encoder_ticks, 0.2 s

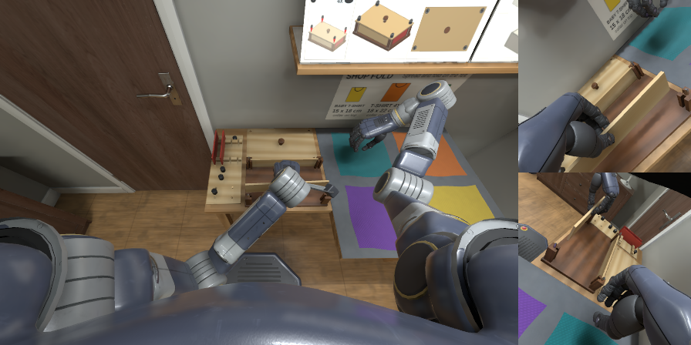R joints 32 56 -2 43 37 -115 -110, 521 -373 172, -1 1 -100, 1 100 1, 15, tips 15 32 124, 21 62 125, 3 62 125, -13 62 122, -27 64 109. L joints -68 19 16 99 -29 -87 35, 381 -100 158, 1 0 -100, -98 18 -1, 0, tips 16 -41 124, 20 -57 126, 3 -53 124, -12 -50 121, -27 -51 109. Torso joints 661. Base. Head 0 60. Camera 100 -2 725, 50 0 -87, 0 -100 0
2413,2685,2027,2532,2464,739,797,15,15,32,124,21,62,125,3,62,125,-13,62,122,-27,64,109,1270,2260,2227,3176,1720,1057,2447,0,16,-41,124,20,-57,126,3,-53,124,-12,-50,121,-27,-51,109,661,0,0,2048,2049,2732

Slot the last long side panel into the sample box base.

2412,2684,2027,2532,2464,739,798,15,15,32,124,21,62,125,3,62,125,-13,61,122,-27,64,109,1244,2283,2215,3142,1676,1032,2525,0,11,-75,106,19,-33,115,5,-45,121,-11,-45,119,-28,-52,109,661,0,0,2048,2048,2731
